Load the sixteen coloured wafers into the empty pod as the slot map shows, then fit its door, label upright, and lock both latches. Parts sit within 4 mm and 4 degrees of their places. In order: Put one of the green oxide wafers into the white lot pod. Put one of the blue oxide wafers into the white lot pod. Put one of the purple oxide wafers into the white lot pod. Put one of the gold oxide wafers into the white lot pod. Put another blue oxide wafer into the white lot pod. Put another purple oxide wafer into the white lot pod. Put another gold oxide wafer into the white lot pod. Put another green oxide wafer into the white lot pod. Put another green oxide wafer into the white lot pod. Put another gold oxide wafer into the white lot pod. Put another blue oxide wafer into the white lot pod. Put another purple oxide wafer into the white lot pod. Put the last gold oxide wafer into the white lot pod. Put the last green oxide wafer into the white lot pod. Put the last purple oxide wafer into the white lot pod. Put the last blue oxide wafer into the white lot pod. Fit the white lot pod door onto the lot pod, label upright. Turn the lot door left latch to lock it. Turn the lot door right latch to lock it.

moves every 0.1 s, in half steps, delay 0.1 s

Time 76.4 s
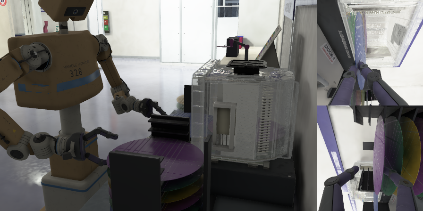C516 R459603478599500488500600500055t500464646i500536647e356561480 L501610591574498432499400502000t500477643i500466658e441609695

L483498535498522498500i500563479
Ri500500499 L484496536498522498500i500565478
L487496534498522498500i500563479
L489498534498522500500i500565478
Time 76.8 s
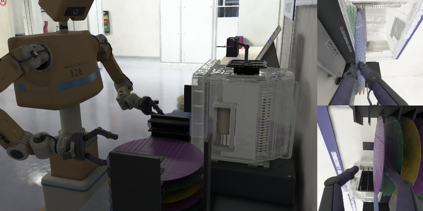C516 R459603478599500488500600500054t500464646i500535647e356561480 L497610598563497422499400503000t500477643i500466658e445604708

L487498534498522500500i500563479
L489496532498522498500i500565478
L490496531498520498500i500563479
L490498531500518498500i500565478
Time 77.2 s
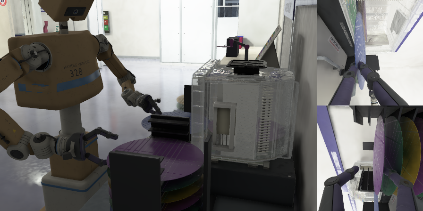C516 R459603478599500488500600500053t500464646i500534646e356561480 L495610604550497413499400503000t500477643i500466658e448596718

L488506528500516500500i500563479
Ri500502501 L490512529498514500500i500565478
L491514525498512500500i500563479
L491510523498510498500i500565478
